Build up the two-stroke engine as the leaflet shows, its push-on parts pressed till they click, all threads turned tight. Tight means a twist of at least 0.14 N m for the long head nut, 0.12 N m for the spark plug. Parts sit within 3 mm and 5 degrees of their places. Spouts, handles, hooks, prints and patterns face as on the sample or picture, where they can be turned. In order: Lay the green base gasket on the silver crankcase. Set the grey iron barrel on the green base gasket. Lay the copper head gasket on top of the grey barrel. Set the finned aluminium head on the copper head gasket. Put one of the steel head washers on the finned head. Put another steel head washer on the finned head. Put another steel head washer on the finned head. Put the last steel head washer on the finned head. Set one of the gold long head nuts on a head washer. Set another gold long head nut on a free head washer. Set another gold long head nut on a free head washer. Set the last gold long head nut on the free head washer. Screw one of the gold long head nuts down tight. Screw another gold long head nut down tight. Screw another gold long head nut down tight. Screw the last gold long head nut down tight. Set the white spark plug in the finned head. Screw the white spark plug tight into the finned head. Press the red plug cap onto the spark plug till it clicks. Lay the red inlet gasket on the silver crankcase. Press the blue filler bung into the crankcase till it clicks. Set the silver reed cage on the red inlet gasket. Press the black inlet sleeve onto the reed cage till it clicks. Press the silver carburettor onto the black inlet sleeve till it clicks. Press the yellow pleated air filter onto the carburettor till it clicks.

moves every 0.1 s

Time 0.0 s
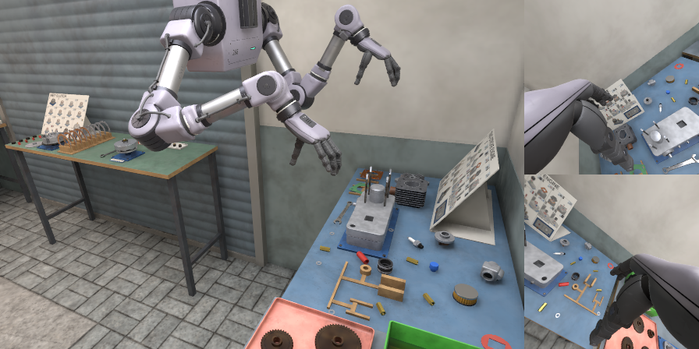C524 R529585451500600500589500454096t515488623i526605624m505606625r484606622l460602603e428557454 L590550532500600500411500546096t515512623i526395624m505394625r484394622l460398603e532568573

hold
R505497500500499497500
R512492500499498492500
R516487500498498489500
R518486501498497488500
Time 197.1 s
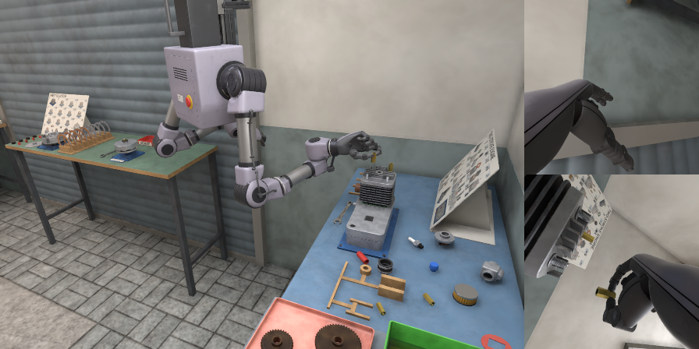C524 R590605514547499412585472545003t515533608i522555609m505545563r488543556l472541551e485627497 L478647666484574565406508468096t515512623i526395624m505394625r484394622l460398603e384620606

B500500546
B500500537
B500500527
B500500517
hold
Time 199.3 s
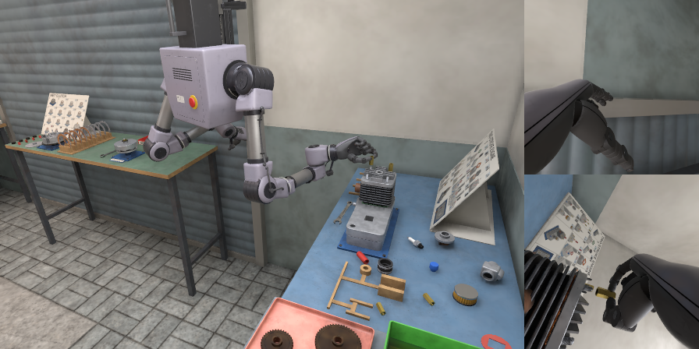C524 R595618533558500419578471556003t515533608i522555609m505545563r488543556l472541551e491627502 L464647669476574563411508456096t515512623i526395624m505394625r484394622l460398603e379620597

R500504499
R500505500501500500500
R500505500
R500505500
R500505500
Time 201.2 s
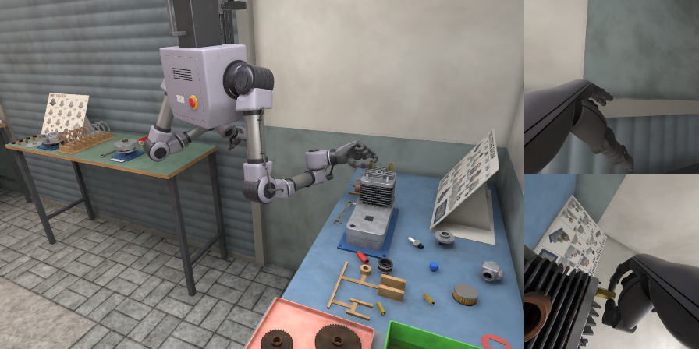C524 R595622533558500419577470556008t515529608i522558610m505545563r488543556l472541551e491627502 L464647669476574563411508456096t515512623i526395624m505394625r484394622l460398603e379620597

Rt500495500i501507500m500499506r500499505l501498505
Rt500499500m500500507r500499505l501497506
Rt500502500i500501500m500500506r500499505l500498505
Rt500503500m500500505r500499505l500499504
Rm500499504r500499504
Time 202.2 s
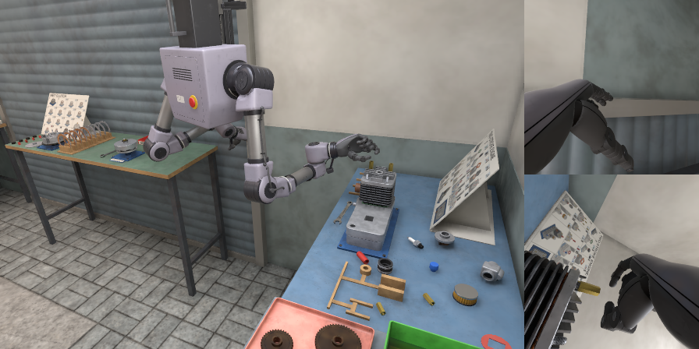C524 R595613533559501419578470556015t515525608i523567609m505543574r489540566l473537559e492627501 L464647669476574563411508456096t515512623i526395624m505394625r484394622l460398603e379620597

R500471500
R500474500
R500485500
R500495500
hold
hold
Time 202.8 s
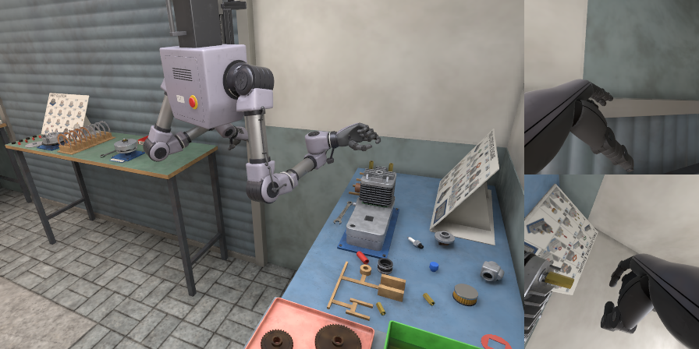C524 R595604533559501419578470556015t515525608i523567609m505543574r489540566l473537559e494627502 L464647669476574563411508456096t515512623i526395624m505394625r484394622l460398603e379620597

B500500497
B501498488
B503496475
B505494462
B506492451
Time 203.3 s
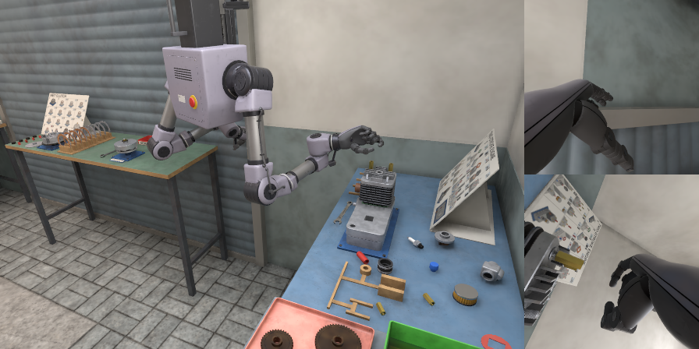C524 R595604522553500415581470550015t515525608i523567609m505543574r489540566l473537559e492627499 L473647667480574564408508462096t515512623i526395624m505394625r484394622l460398603e383620602

B507491441
B508489433
B508489429
B508488425
B509488424
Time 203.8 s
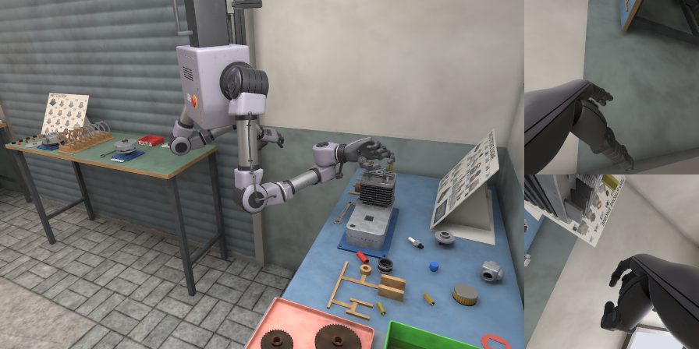C524 R587604484530501405591470528015t515525608i523567609m505543574r489540566l473537559e482627487 L507647655497574568401508486096t515512623i526395624m505394625r484394622l460398603e403621614

B508489428
B508489431
B507490438
B506492448
B505493458
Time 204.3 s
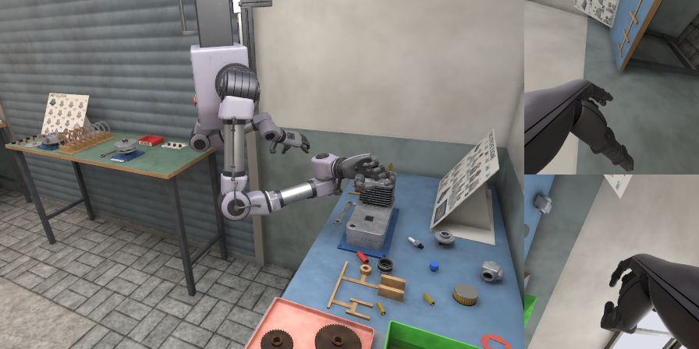C524 R572604450506500400595470505015t515525608i523567609m505543574r489540566l473537559e470627479 L535647635513574566401508511096t515512623i526395624m505394625r484394622l460398603e424621621

B504495471
B502498484
hold
hold
hold
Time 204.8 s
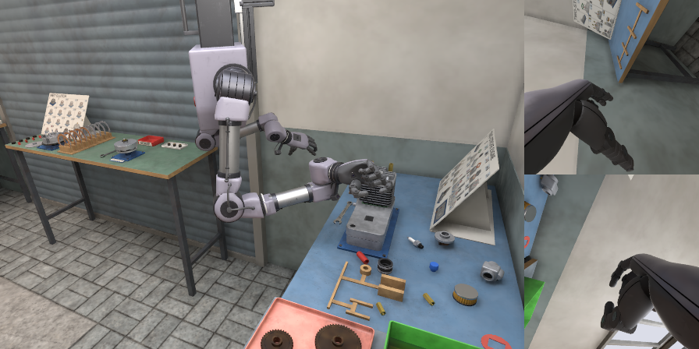C524 R567605443500500400595470500015t515525608i523567609m505543574r489540566l473537559e467627478 L541647630517574565402508516096t515512623i526395624m505394625r484394622l460398603e430620622

hold
hold
hold
R504506497505499500500
R508513493511499501500
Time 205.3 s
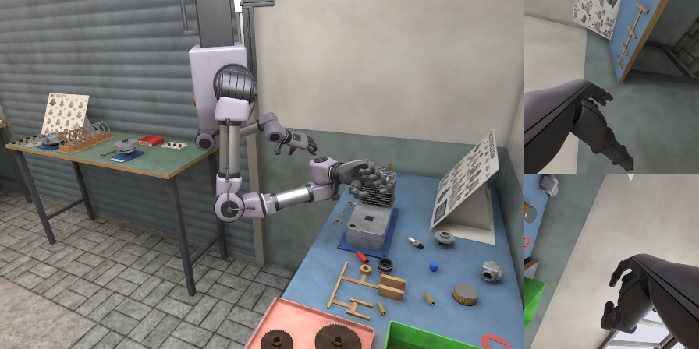C524 R567606443500503400595470499015t515525608i523567609m505543574r489540566l473537559e467627477 L541647630517574565402508516096t515512623i526395624m505394625r484394622l460398603e430620622

R511518491514498501500
R512520490516498501500
R513521489518498501500
R513522489518497501500
R513522489518497501500
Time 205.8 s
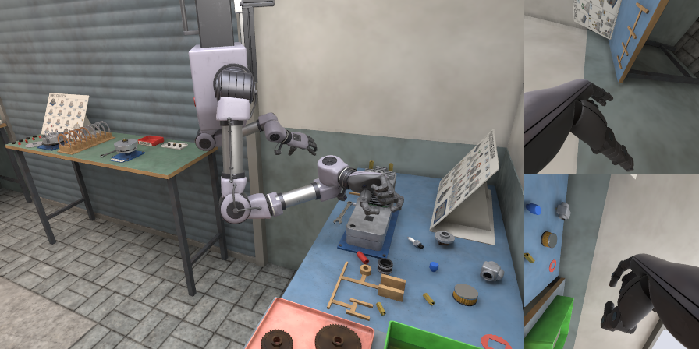C524 R574618437504533406596473495015t515525608i523567609m505543574r489540566l473537559e472627473 L541647630517574565402508516096t515512623i526395624m505394625r484394622l460398603e430620622

R513522488519498502500
R514522488519498502500
R514522488518497501500
R513523487518497501500
R513523487518498501500
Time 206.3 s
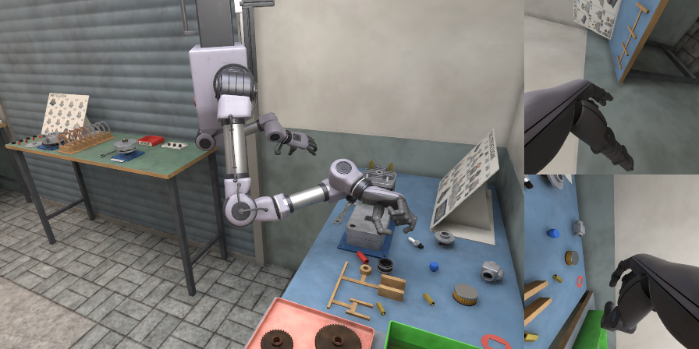C524 R582631431506563422597479491015t515525608i523567609m505543574r489540566l473537559e477622461 L541647630517574565402508516096t515512623i526395624m505394625r484394622l460398603e430620622

R514523487518498501500
R514523487519497501500
R513523487519497501500
R513523487518497501500
R514524487518497501500
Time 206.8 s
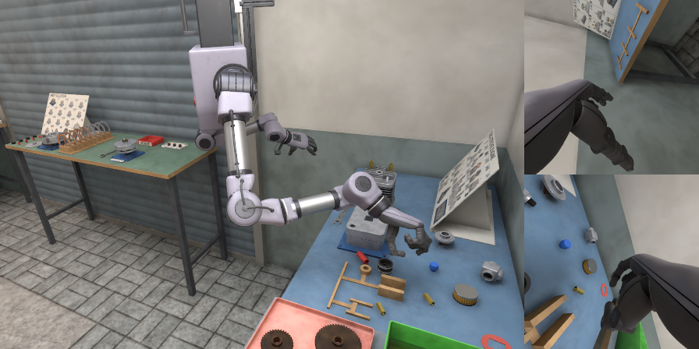C524 R589645425507585448598485489015t515525608i523567609m505543574r489540566l473537559e481614447 L541647630517574565402508516096t515512623i526395624m505394625r484394622l460398603e430620622

R514524487519497501500
R513523487519498501500
R513523486518498501500
R513523487517498501500
R512521488516498501500
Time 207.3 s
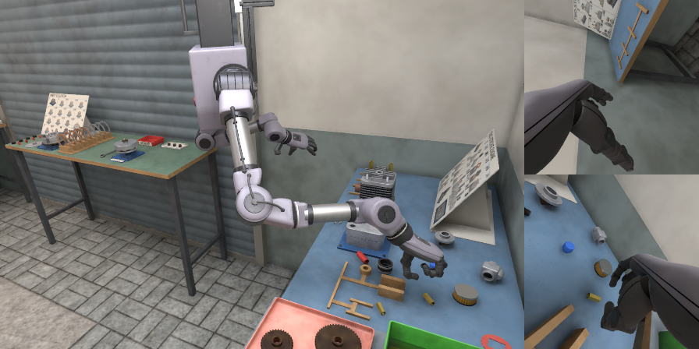C524 R596657419506597477599491489015t515525608i523567609m505543574r489540566l473537559e489608441 L541647630517574565402508516096t515512623i526395624m505394625r484394622l460398603e430620622

R511519490514498501500
R509517491512498500500
R507517494509499500500
R504516496506499500500
R502510499
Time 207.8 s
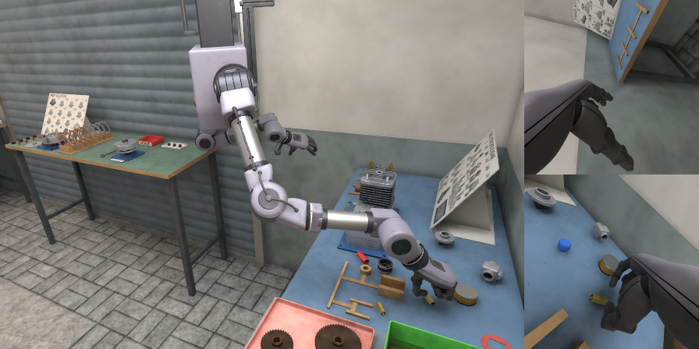C524 R601668415505600500599495491015t515525608i523567609m505543574r489540566l473537559e499607442 L541647630517574565402508516096t515512623i526395624m505394625r484394622l460398603e430620622

R501504500501500500500
hold
hold
R498508500
R498515500499501500500
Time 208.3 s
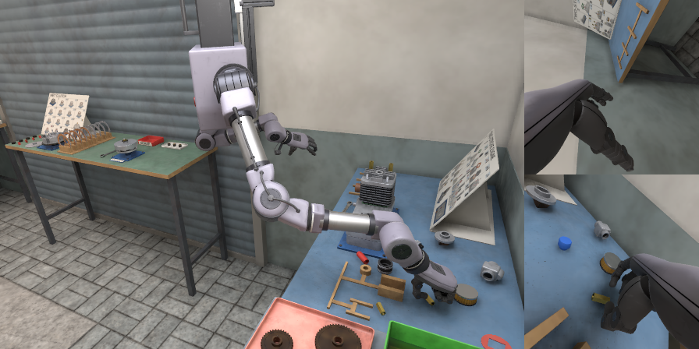C524 R601670415505600501599495491015t515525608i523567609m505543574r489540566l473537559e499607443 L541647630517574565402508516096t515512623i526395624m505394625r484394622l460398603e430620622

R499515500
R500511500
R500506500500500500500
R500502500
hold
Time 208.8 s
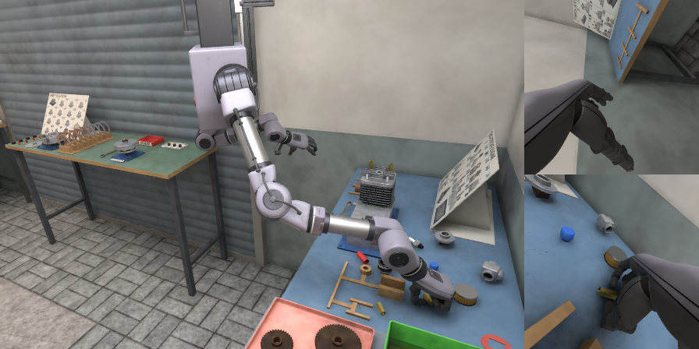C524 R601675415505600501599495490015t516525608i523567609m505543574r489540566l473537559e501609445 L541647630517574565402508516096t515512623i526395624m505394625r484394622l460398603e430620622

Rt500500501
Rt500502501i500499500
Rt500505500i500495500
hold
R499501500i500495500
Rt500502501i500495500
R500500500i500495500
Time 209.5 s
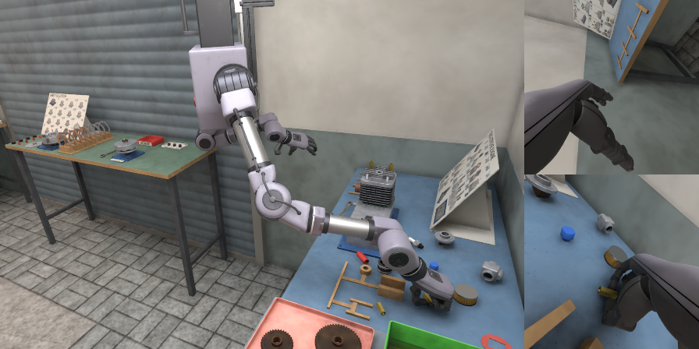C524 R601675415505600501599495490007t516530608i522560609m505543574r489540566l473537559e501609445 L541647630517574565402508516096t515512623i526395624m505394625r484394622l460398603e430620622

Rt500502501i500495500
Rt500503500i500495500
Rt500499500i500499500
Rt500502499i500498498m500500499r500500499l500500499
Rt501506497i500495496m500500497r500500497l500500498
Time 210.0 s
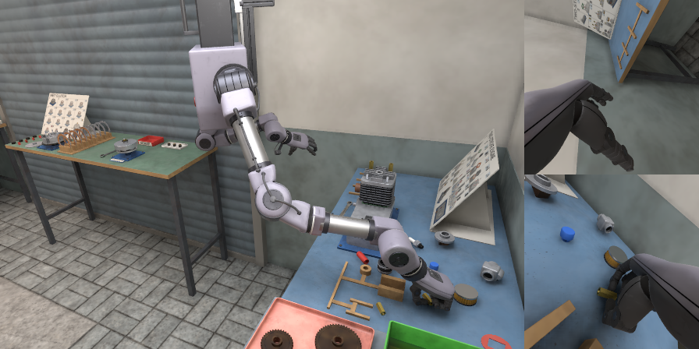C524 R601675415505600501599495490005t516531608i522557609m505543574r489540565l473537559e501609445 L541647630517574565402508516096t515512623i526395624m505394625r484394622l460398603e430620622

Rt501508497i500493496l500500497
R500501500m500500497r500500497
R500501500t501508498i499493497m500500497r500500497l500500498
Rm500500497l500500498
Rm500500497r500500497l500500498
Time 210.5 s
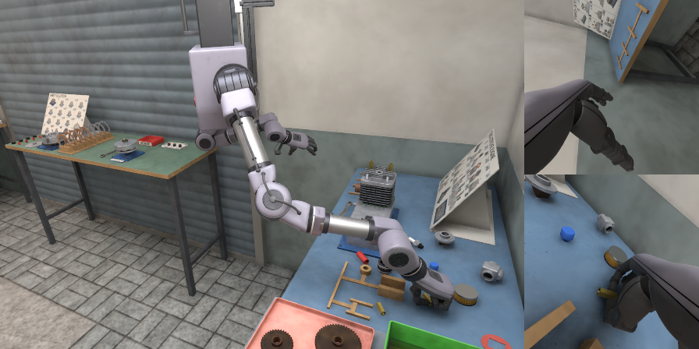C524 R601675415505600501599495490002t515532608i522556609m505543569r489540561l473537555e501609445 L541647630517574565402508516096t515512623i526395624m505394625r484394622l460398603e430620622

R500502500m500500497r500501497l500500498
hold
Rm500500497r500501498l500501498
hold
hold
R500493501m500501498r500501499l500501499
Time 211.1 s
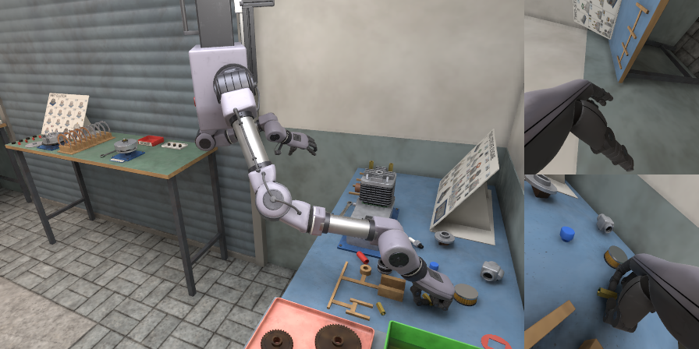C524 R601675415505600501599495490002t515532608i522556609m505543565r488541557l473538552e501609445 L541647630517574565402508516096t515512623i526395624m505394625r484394622l460398603e430620622

R499486502500499500500
R500482507499495499500t502508497i499492496r500501499l500501499
R500482514498491497500
R500481520498487496500
R499482523497485495500
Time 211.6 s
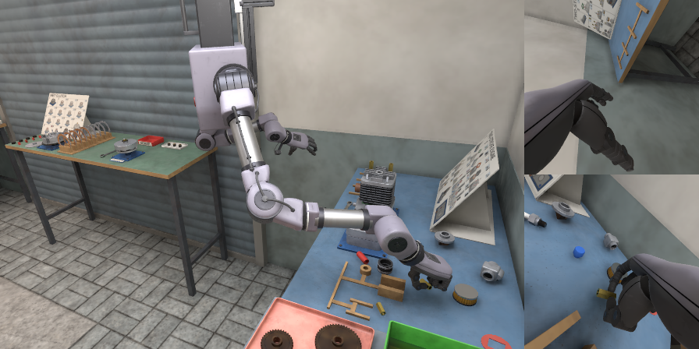C524 R601665422510600498599490506002t515533608i522555610m505544563r488542556l472539551e495607441 L541647630517574565402508516096t515512623i526395624m505394625r484394622l460398603e430620622

R500481524497484494500
R500482526497483493500
R500482527496483492500
R499483527496484492500
R499484528496484492500
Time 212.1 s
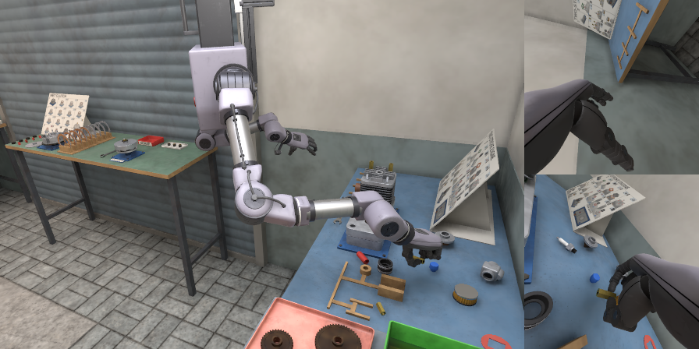C524 R601656436524597496591479537002t515533608i522555610m505544563r488542556l472539551e488604436 L541647630517574565402508516096t515512623i526395624m505394625r484394622l460398603e430620622

R500484527496484491500
R500484526496485490500
R499484527495485489500
R499483528495485489500
R499483528495486488500
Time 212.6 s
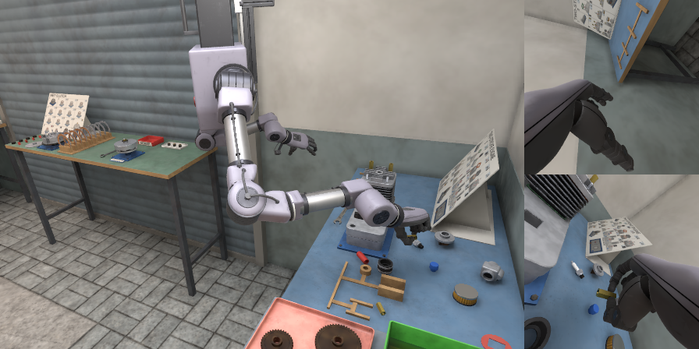C524 R601646451544590496571468562002t515533608i522555610m505544563r488542556l472539551e484602433 L541647630517574565402508516096t515512623i526395624m505394625r484394622l460398603e430620622

R500483527495487488500
R499484528495488487500
R499484529495488487500
R499484529495488486500
R499484528495489486500
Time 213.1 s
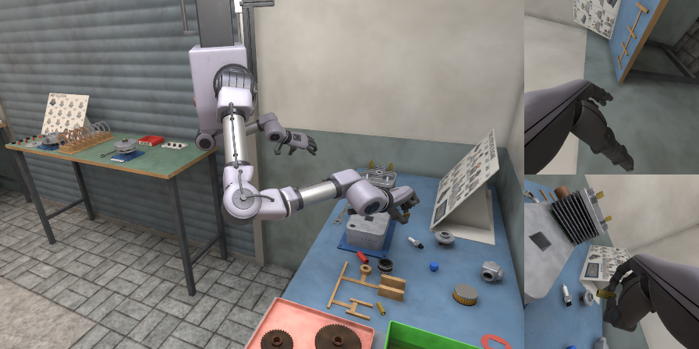C524 R602637467566575500546460580002t515533608i522555610m505544563r488542556l472539551e481603434 L541647630517574565402508516096t515512623i526395624m505394625r484394622l460398603e430620622

R499483528495490485500
R499483529495491485500
R500484529495492485500
R500483531495492484500
R500483530495493483500
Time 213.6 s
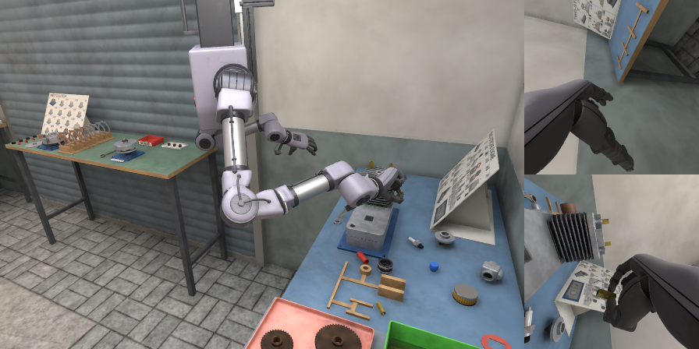C524 R602627483585553506520459589002t515533608i522555610m505544563r488542556l472539551e479608439 L541647630517574565402508516096t515512623i526395624m505394625r484394622l460398603e430620622

R500483530495494483500
R500484530495495483500
R500483531494495482500
R500484530495496483500
R501485529495497483500
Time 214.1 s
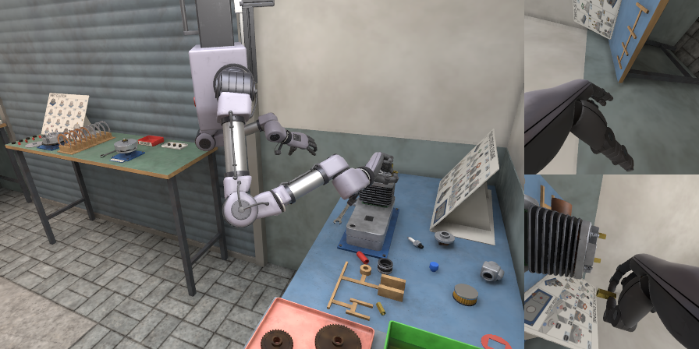C524 R602617500597524509500465594002t515533608i522555610m505544563r488542556l472539551e478617452 L541647630517574565402508516096t515512623i526395624m505394625r484394622l460398603e430620622

R501488528496498484500
R501493526496499485500
R500499522496499488500
R500506516497499491500
R500511510499500494500
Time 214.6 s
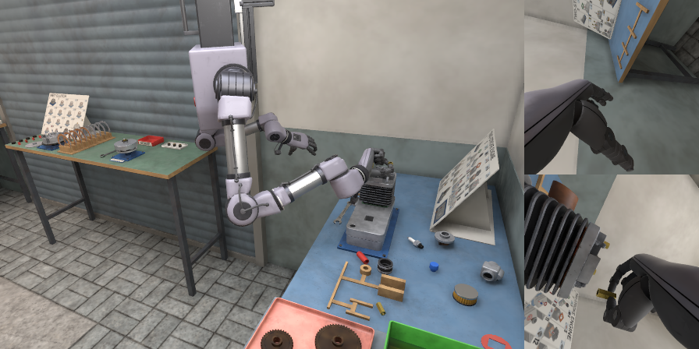C524 R603615511600502510491472596002t515533608i522555610m505544563r488542556l472539551e478624465 L541647630517574565402508516096t515512623i526395624m505394625r484394622l460398603e430620622

R500508504500500497500
hold
hold
hold
hold
R500501500
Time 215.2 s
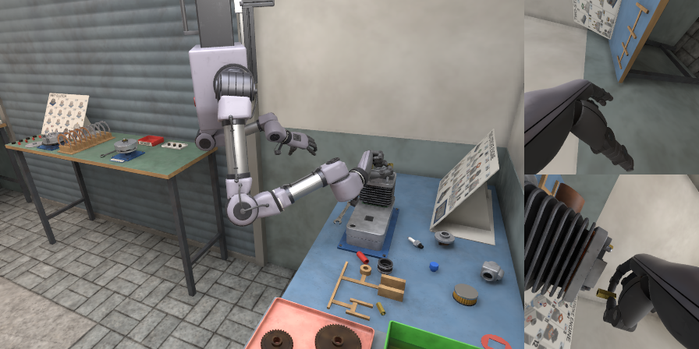C524 R603617512600500510491472595002t515533608i522555610m505544563r488542556l472539551e478624466 L541647630517574565402508516096t515512623i526395624m505394625r484394622l460398603e430620622

R500502500499500501500
R500503500499500502500
R499504501499500503500
R499504501499500503500
R499503500499500503500
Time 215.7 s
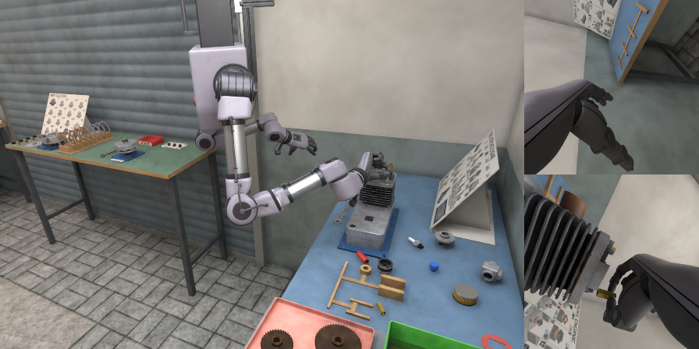C524 R602619512599505510492473596002t515533608i522555610m505544563r488542556l472539551e477625468 L541647630517574565402508516096t515512623i526395624m505394625r484394622l460398603e430620622

R499503500
R500504500500500501500
R500505500
R500505500
R500505500
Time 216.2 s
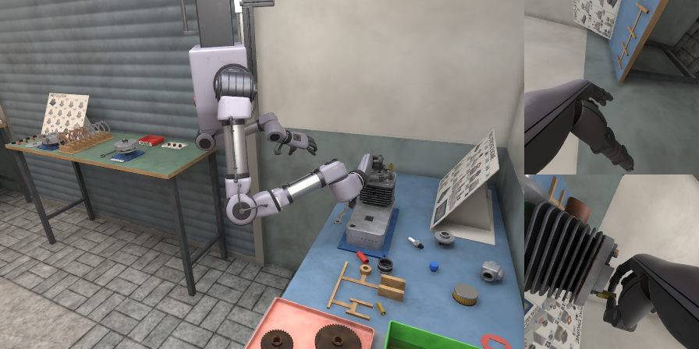C524 R602621512599506510492473596002t515533608i522555610m505544563r488542556l472539551e477625469 L541647630517574565402508516096t515512623i526395624m505394625r484394622l460398603e430620622

R500505500
R500505500
R500505500
R500504500
R500502500
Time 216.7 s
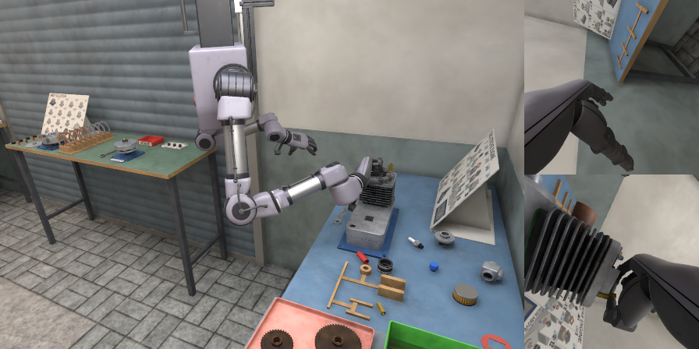C524 R602623512599506510492473596002t515533608i522555609m505544563r488542556l472539551e476625468 L541647630517574565402508516096t515512623i526395624m505394625r484394622l460398603e430620622

R500500500
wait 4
Rt503508497i499491495r500501500l500501499
Rt502505498i499494497l500501500
R501499500t501501499i500499499r500499500l500500501
Rt500499500i500501500r500499500l500499501
Rl500499500
R501499500t500499500i500501500
Rt500499500i500502500
Rt500496500i501504500
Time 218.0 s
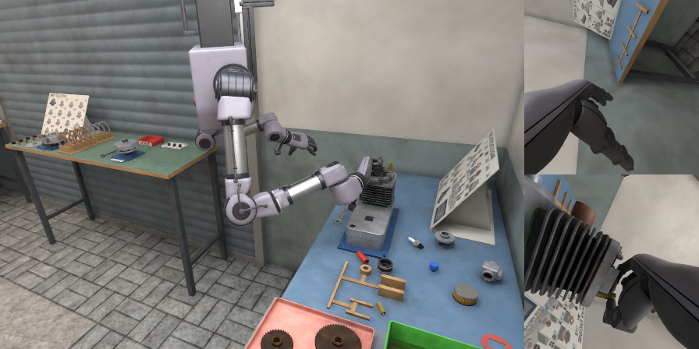C524 R602623512599506510492473596005t515531608i522557610m505544563r488542556l472539551e477625468 L541647630517574565402508516096t515512623i526395624m505394625r484394622l460398603e430620622

Rt500494501i501508500m500499504r500499504l500499503
Ri500506500m500500506r500499505l500499505
Rt500499500m500500506r500500506l500499505
Rt500502500m500500506r500499506l500499505
Rm500499505
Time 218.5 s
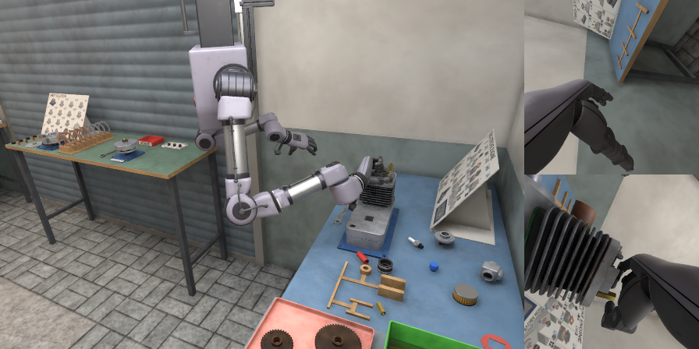C524 R602623512599506510492473596012t515527608i522564610m505544570r489541563l473538557e477625468 L541647630517574565402508516096t515512623i526395624m505394625r484394622l460398603e430620622

Rt500502500m500500504r500499503
Rm500500502l500500501
R500497500t500498500i500503500
R500488500t500497500
R500479500
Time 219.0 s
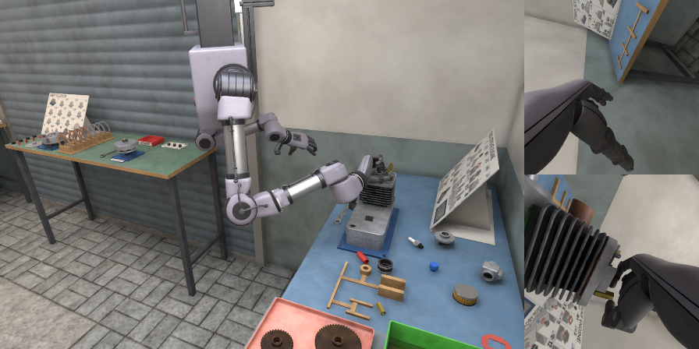C524 R602621512599506510492473596013t515527608i523566610m505543574r489540566l473537559e477625468 L541647630517574565402508516096t515512623i526395624m505394625r484394622l460398603e430620622

R500473500
R500471501
R500471501
R500476500
R500487500
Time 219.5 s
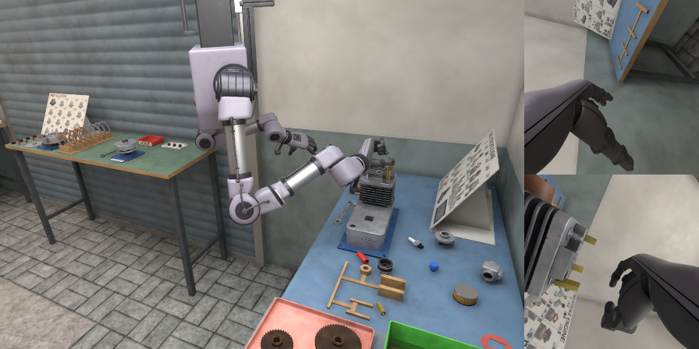C524 R602606512599506510492473596015t515526608i523567610m505543574r489540566l473537559e479626469 L541647630517574565402508516096t515512623i526395624m505394625r484394622l460398603e430620622

hold
hold
hold
hold
B499502498
B497511486
